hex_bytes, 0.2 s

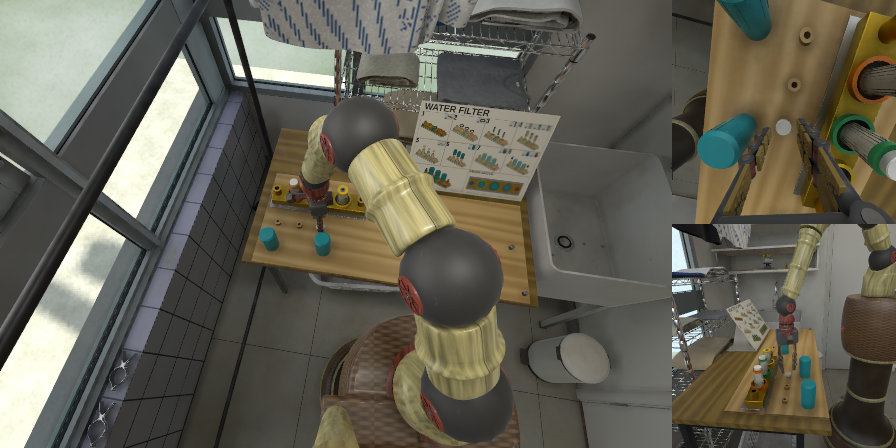R -54 996 498, 0 100 -1, -12 1 99, 41. Base. Camera 1069, 0 90 44, 100 0 0

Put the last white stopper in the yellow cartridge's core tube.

7F87FC84B800800800AFB800800800
